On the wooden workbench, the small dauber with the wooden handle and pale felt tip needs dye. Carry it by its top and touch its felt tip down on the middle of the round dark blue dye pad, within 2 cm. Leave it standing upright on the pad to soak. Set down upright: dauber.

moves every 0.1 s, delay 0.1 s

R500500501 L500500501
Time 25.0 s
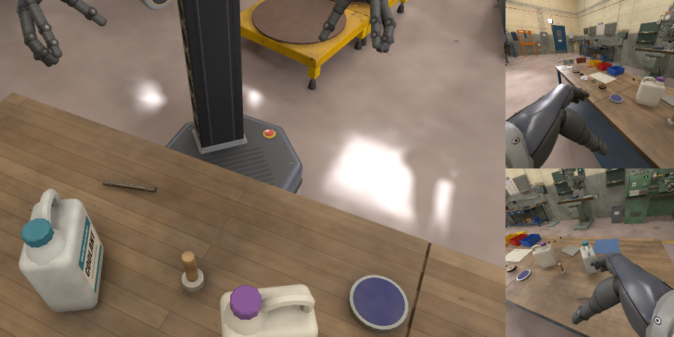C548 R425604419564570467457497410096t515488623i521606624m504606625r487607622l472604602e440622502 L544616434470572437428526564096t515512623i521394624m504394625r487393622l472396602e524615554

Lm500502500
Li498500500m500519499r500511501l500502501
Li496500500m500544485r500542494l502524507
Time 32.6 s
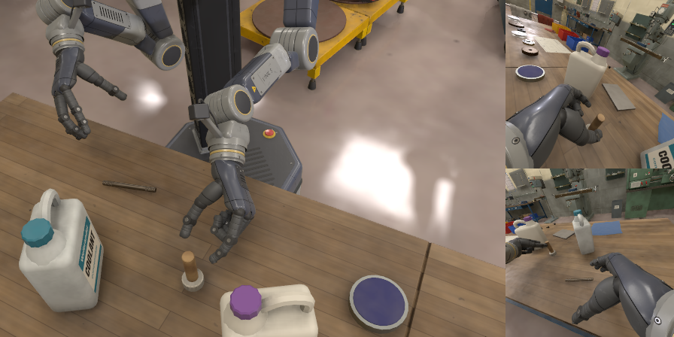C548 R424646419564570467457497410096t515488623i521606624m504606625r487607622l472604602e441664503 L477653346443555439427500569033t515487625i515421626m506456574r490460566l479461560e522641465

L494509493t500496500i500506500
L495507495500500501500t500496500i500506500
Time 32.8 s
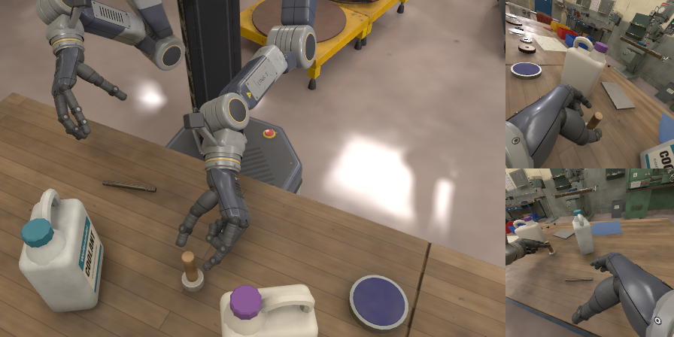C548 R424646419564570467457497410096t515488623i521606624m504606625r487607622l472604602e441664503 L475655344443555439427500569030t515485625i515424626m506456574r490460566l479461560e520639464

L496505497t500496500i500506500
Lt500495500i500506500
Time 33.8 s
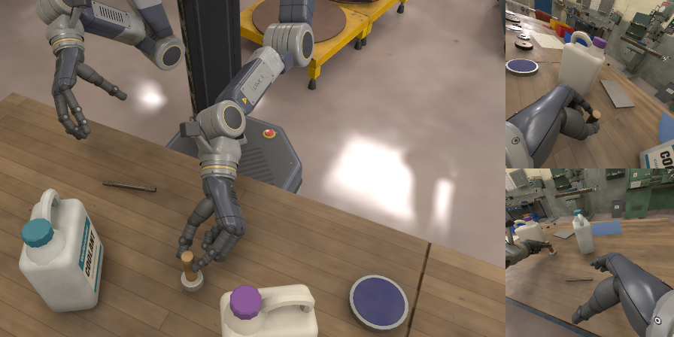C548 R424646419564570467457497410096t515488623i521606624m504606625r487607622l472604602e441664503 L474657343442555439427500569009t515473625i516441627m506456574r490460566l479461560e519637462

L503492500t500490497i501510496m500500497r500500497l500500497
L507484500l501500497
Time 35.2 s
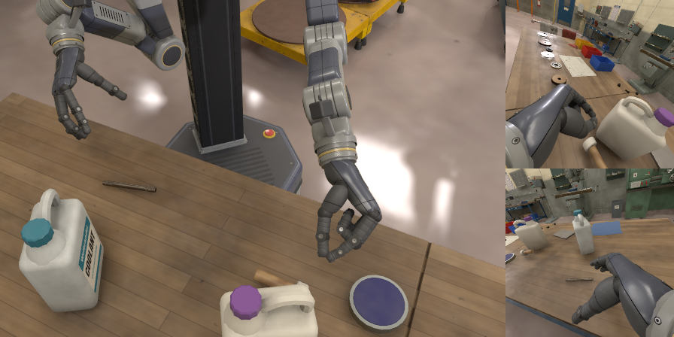C548 R425646419564570467457497410096t515488623i521606624m504606625r487607622l472604602e441664503 L529641334454555430417500555000t516463623i518450624m506455564r490459557l478459551e538636460

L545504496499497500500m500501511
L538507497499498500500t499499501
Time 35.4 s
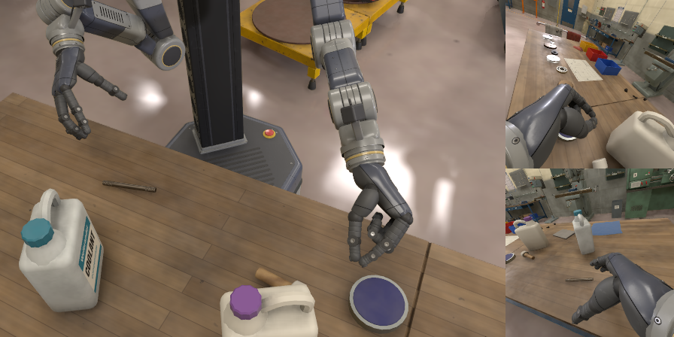C548 R425646419564570467457497410096t515488623i521606624m504606625r487607622l472604602e441664503 L540642333455555429415500553000t515463624i517449625m506457568r490460561l479460555e542635460

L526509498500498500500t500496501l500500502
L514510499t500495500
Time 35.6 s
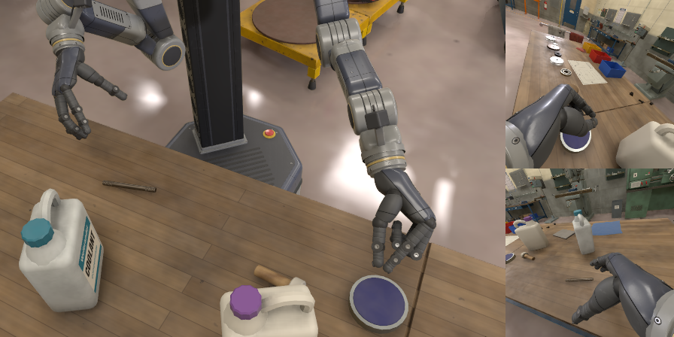C548 R425646419564570467457497410096t515488623i521606624m504606625r487607622l472604602e441664503 L548644332456554428415500552000t515463624i517449626m506456574r490460566l479461559e545634460

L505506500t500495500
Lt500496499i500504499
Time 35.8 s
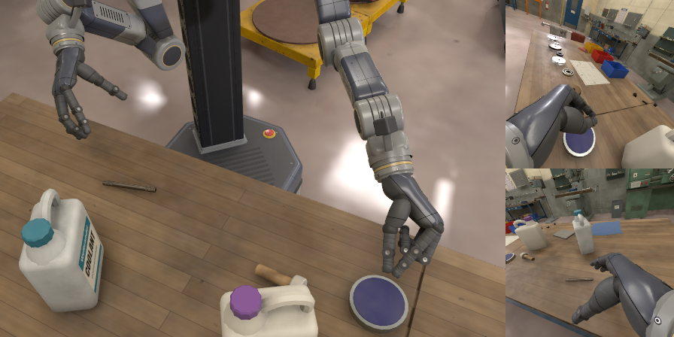C548 R425646419564570467457497410096t515488623i521606624m504606625r487607622l472604602e441664503 L550646332457555428414500552000t515461625i517448626m506456574r490460566l479461559e546634460

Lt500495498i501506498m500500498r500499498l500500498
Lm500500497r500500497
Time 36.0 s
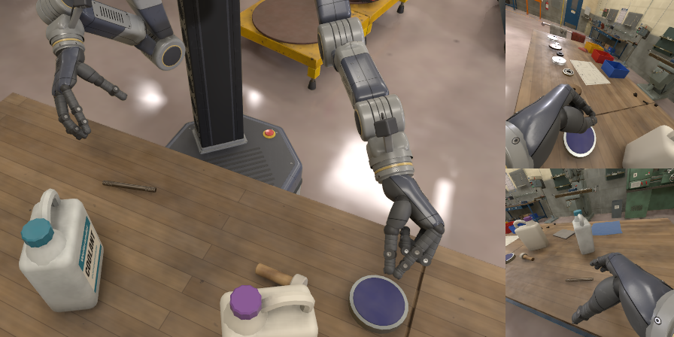C548 R425646419564570467457497410096t515488623i521606624m504606625r487607622l472604602e441664503 L550646332457555428414500552000t515460625i517448626m506456574r490460566l479461559e546634460

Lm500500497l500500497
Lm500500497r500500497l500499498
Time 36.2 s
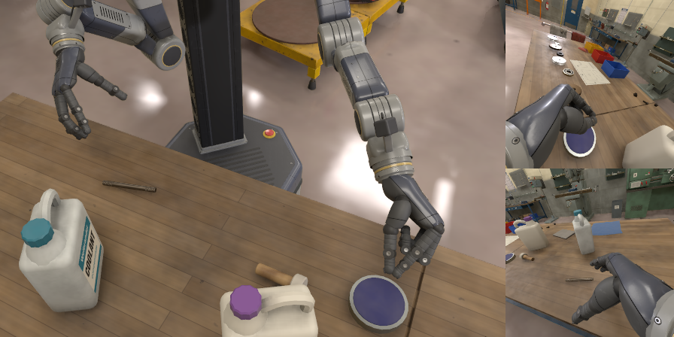C548 R425646419564570467457497410096t515488623i521606624m504606625r487607622l472604602e441664503 L550646332457555428414500551000t515460624i517449625m506456572r490460564l479461558e546634460

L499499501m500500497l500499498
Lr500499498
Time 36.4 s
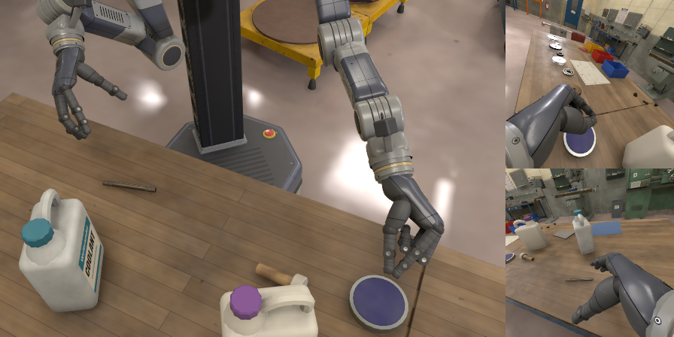C548 R425646419564570467457497410096t515488623i521606624m504606625r487607622l472604602e441664503 L550646332457555428414500551000t515460624i517449625m506456570r490460562l479460556e546634460

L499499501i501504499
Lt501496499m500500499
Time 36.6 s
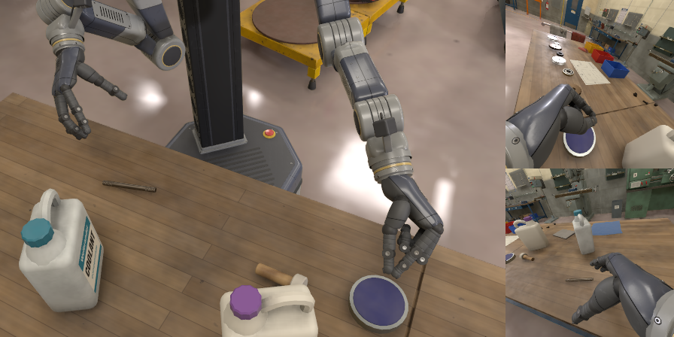C548 R425646419564570467457497410096t515488623i521606624m504606625r487607622l472604602e441664503 L550646332457555428414500551000t515460624i517449625m506456569r490459561l478460555e546634460

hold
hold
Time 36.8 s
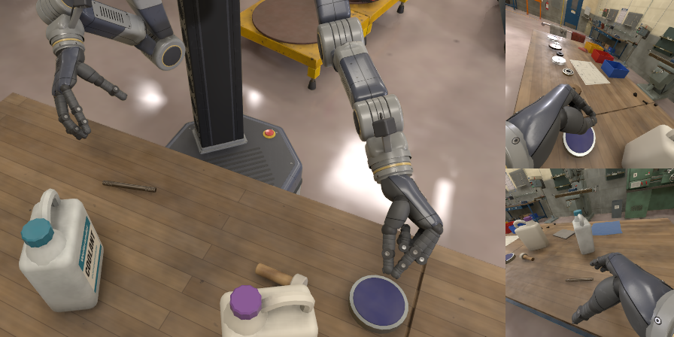C548 R425646419564570467457497410096t515488623i521606624m504606625r487607622l472604602e441664503 L550646331457555428414500551000t515460624i517449626m506456569r490459561l478460555e546634460

L496499506501503497500t500498499i500501500
L491498510502505493500t500507500i499491501m500500503r500500502l500500501
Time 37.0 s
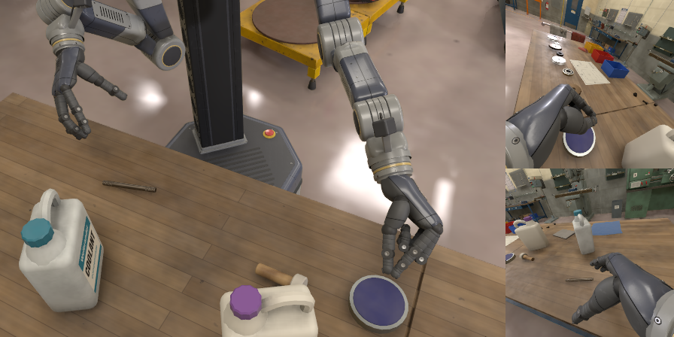C548 R425646419564570467457497410096t515488623i521606624m504606625r487607622l472604602e441664503 L549646332457555429415500552000t515461625i517449625m506456568r490459561l478460555e546634459

L487497512503507489500t500517500i498480502m500500505r499500503l500500502
L484498513503509486500t500520500i498477501m500500505r499499503l500500503
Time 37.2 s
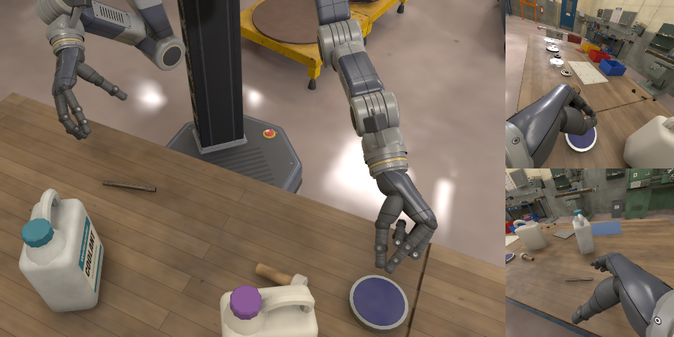C548 R425646419564570467457497410096t515488623i521606624m504606625r487607622l472604602e441664503 L547646334457559432417505556000t515463624i517447626m506456570r490459562l478460556e546635461

L483498512503510485500t500515500i498480500r500500502l500500502
L483499511504510485500t500507500i499488498m500500502r500500502e506502502
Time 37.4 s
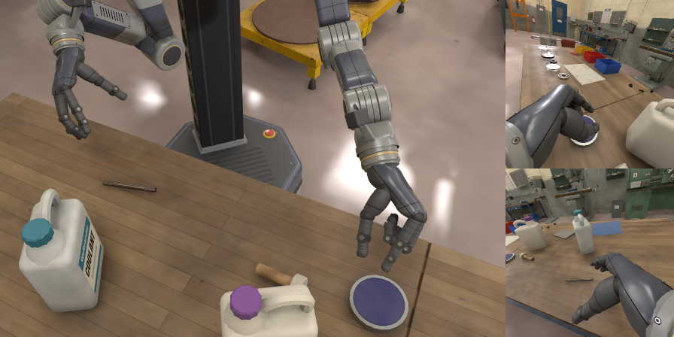C548 R425646419564570467457497410096t515488623i521606624m504606625r487607622l472604602e441664503 L543646337460566436423513562018t515477625i515432628m506456573r490459564l478460558e546637462

L483499509504510486500i500496498l501500501
L484500508504510486500
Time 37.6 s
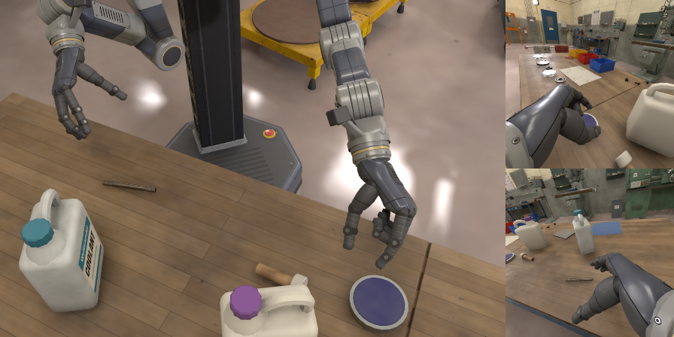C548 R425646419564570467457497410096t515488623i521606624m504606625r487607622l472604602e441664502 L540646340463572441429520568025t515481625i515425627m506456574r490459565l478460558e547638463

L484500507504510485500t500499500i500502499r500501501
L484500507504510485500l500501501
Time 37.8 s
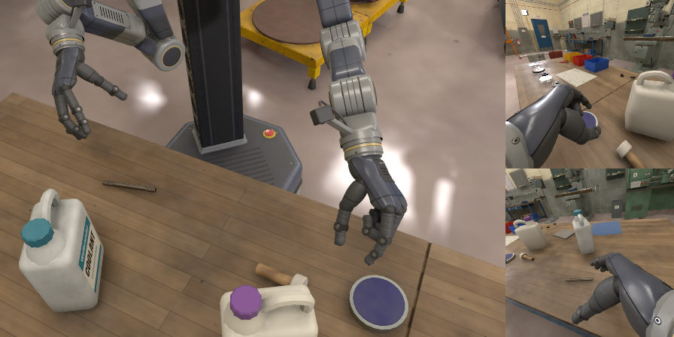C548 R425646419564570467457497410096t515488623i521606624m504606625r487607622l472604602e440665502 L536647341467578446437525574025t515481625i515425626m506456574r490459565l479460559e548638463

L484500507504510485500
L484501506504510485500
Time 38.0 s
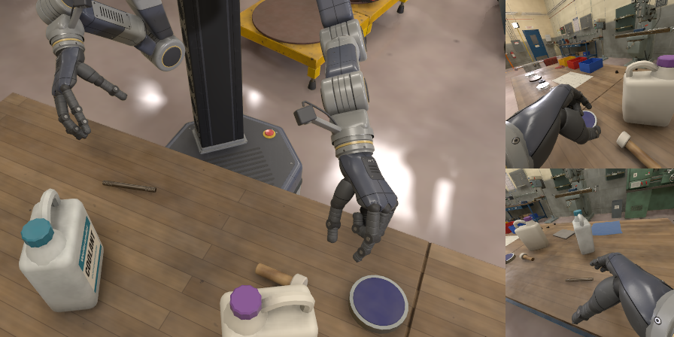C548 R425646419564570467457497410096t515488623i521606624m504606625r487607622l472604602e440665502 L533647343473583451447530579024t515480625i515426625m506456574r490460566l479461559e548638463

L484502506504510485500
L484502505504511485500
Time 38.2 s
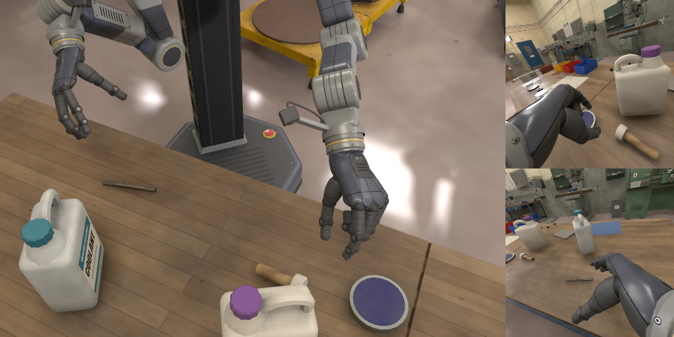C548 R425646419564570467457497410096t515488623i521606624m504606625r487607622l472604602e440665502 L530648344479587455457533584024t515480625i515426625m506456574r490460566l478461560e548637462

L484501505504510485500
L485501505504510485500
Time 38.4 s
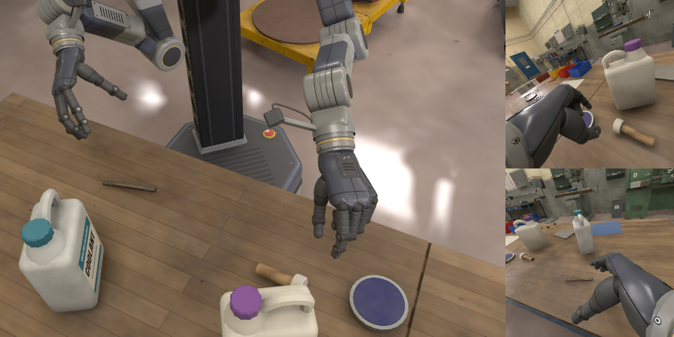C548 R425646419564570467457497410096t515488623i521606624m504606625r487607622l472604602e440665502 L526649345486590460468535588024t515480625i515426625m506456574r490460566l478461560e548636461

L485502505504510485500
L485503505504510486500
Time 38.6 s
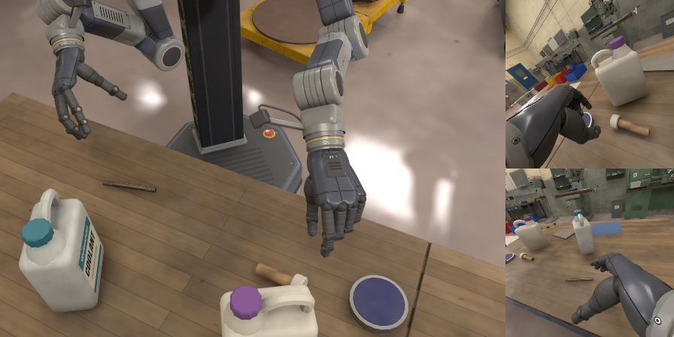C548 R425646419564570467457497410096t515488623i521606624m504606625r487607622l472604602e440665502 L523649346494593463479535591024t515480625i515426625m506456574r490460566l478461560e548635460

L484503505504510486500
L484503505504510485500
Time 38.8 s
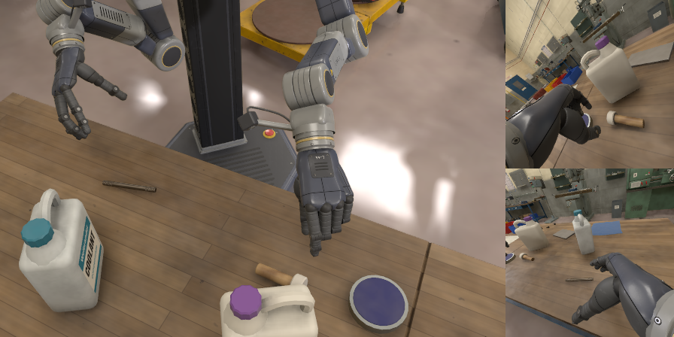C548 R425646419564570467457497410096t515488623i521606624m504606625r487607622l472604602e440665502 L520650347502594466490534594024t515480625i515426625m506456574r490460566l478461560e547633459

L484503505504510485500
L483503504504510485500
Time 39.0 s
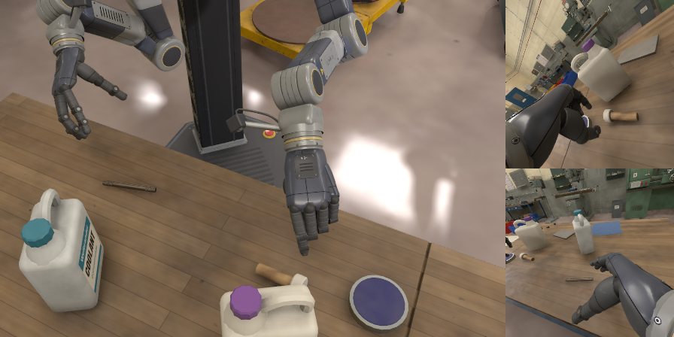C548 R425646419564570467457497410096t515488623i521606624m504606625r487607622l472604602e440665502 L517651348511594468501532595024t515480625i515426625m506456574r490460566l478461560e546632458

L483504504504510485500
L483505504504510485500
